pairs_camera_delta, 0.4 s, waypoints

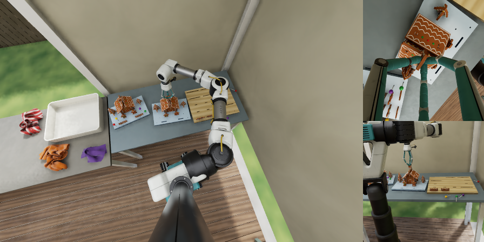R -111 -202 1123, 0 36 93, 19 92 -35, 1, tips 0 -10 199, 4 4 199, -4 4 199. Base. Camera 1185, 0 -36 -93

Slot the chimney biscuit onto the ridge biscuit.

position x=+1 y=+5 z=+11 rotation rx=+0.9 ry=-1.0 rz=+0.4 grip=+23 thumb thumb_x=+1 thumb_y=+23 thumb_z=-10 index index_x=-19 index_y=-19 index_z=-12 middle middle_x=+20 middle_y=-18 middle_z=-12 | base forward=+0 left=+0 turn_left=+0.0
